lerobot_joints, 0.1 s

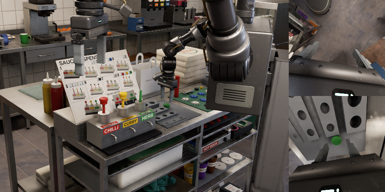R joints 88 67 -122 89 -56 0 -129, 429 -555 60, 0 0 -100, 87 -49 0, 55. L joints -6 141 10 102 -76 50 117, 387 500 523, 0 0 -100, 0 100 0, 110. Torso joints 921. Base. Camera 23 1252 746, 27 -90 -34, -95 -30 3
{"right_j1.pos": 87.8, "right_j2.pos": 67.4, "right_j3.pos": -122.2, "right_j4.pos": 89.2, "right_j5.pos": -55.5, "right_j6.pos": -0.3, "right_j7.pos": -128.7, "right_grip.pos": 50, "left_j1.pos": -5.7, "left_j2.pos": 141.4, "left_j3.pos": 9.9, "left_j4.pos": 102.5, "left_j5.pos": -75.7, "left_j6.pos": 49.6, "left_j7.pos": 116.6, "left_grip.pos": 100, "t1.pos": 921.4, "forward.pos": 0.0, "left.pos": 0.0, "turn_left.pos": 0.0}

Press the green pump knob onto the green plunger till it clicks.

{"right_j1.pos": 86.8, "right_j2.pos": 67.0, "right_j3.pos": -122.3, "right_j4.pos": 88.6, "right_j5.pos": -54.4, "right_j6.pos": -0.5, "right_j7.pos": -128.9, "right_grip.pos": 50, "left_j1.pos": -5.8, "left_j2.pos": 141.5, "left_j3.pos": 9.9, "left_j4.pos": 102.5, "left_j5.pos": -75.7, "left_j6.pos": 49.6, "left_j7.pos": 116.7, "left_grip.pos": 100, "t1.pos": 921.4, "forward.pos": 0.0, "left.pos": 0.0, "turn_left.pos": 0.0}
